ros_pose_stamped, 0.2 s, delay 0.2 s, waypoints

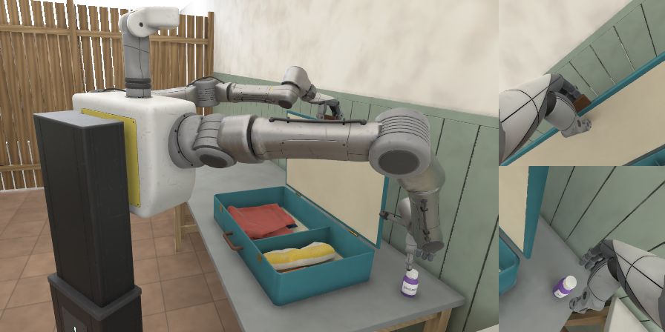R 522 -672 133, 5 -1 -100, 96 -28 5, 73, tips 11 6 134, 24 96 135, 6 96 135, -11 96 132. L 681 -301 473, 25 -16 -95, -79 53 -30, 26, tips 15 -29 134, 25 -72 135, 7 -72 135, -11 -72 132. Base. Camera -488 -707 685, 80 52 -30, 56 -83 5
right_pose: {position: {x: 0.5218, y: -0.6719, z: 0.1329}, orientation: {x: 0.799, y: 0.600, z: 0.018, w: 0.020}}
right_gripper: {position: 0.0732}
right_thumb: {thumb_x: 0.0113, thumb_y: 0.0062, thumb_z: 0.1336}
right_index: {index_x: 0.0244, index_y: 0.0955, index_z: 0.1354}
right_middle: {middle_x: 0.0063, middle_y: 0.0957, middle_z: 0.1354}
right_ring: {ring_x: -0.0110, ring_y: 0.0964, ring_z: 0.1317}
left_pose: {position: {x: 0.6814, y: -0.3013, z: 0.4732}, orientation: {x: -0.466, y: 0.872, z: -0.132, w: 0.074}}
left_gripper: {position: 0.0264}
left_thumb: {thumb_x: 0.0151, thumb_y: -0.0293, thumb_z: 0.1340}
left_index: {index_x: 0.0248, index_y: -0.0720, index_z: 0.1352}
left_middle: {middle_x: 0.0067, middle_y: -0.0719, middle_z: 0.1350}
left_ring: {ring_x: -0.0113, ring_y: -0.0723, ring_z: 0.1316}
base: {forward: 0.0000, left: 0.0000, turn_left: 0.000}

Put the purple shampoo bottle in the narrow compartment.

right_pose: {position: {x: 0.5243, y: -0.6717, z: 0.1294}, orientation: {x: 0.800, y: 0.599, z: 0.016, w: 0.022}}
right_gripper: {position: 0.0674}
right_thumb: {thumb_x: 0.0119, thumb_y: 0.0107, thumb_z: 0.1336}
right_index: {index_x: 0.0245, index_y: 0.0920, index_z: 0.1354}
right_middle: {middle_x: 0.0063, middle_y: 0.0922, middle_z: 0.1354}
right_ring: {ring_x: -0.0110, ring_y: 0.0939, ring_z: 0.1317}
left_pose: {position: {x: 0.6818, y: -0.3011, z: 0.4732}, orientation: {x: -0.468, y: 0.872, z: -0.127, w: 0.069}}
left_gripper: {position: 0.0263}
left_thumb: {thumb_x: 0.0153, thumb_y: -0.0298, thumb_z: 0.1340}
left_index: {index_x: 0.0256, index_y: -0.0709, index_z: 0.1350}
left_middle: {middle_x: 0.0066, middle_y: -0.0716, middle_z: 0.1354}
left_ring: {ring_x: -0.0113, ring_y: -0.0721, ring_z: 0.1315}
base: {forward: 0.0000, left: 0.0001, turn_left: 0.000}
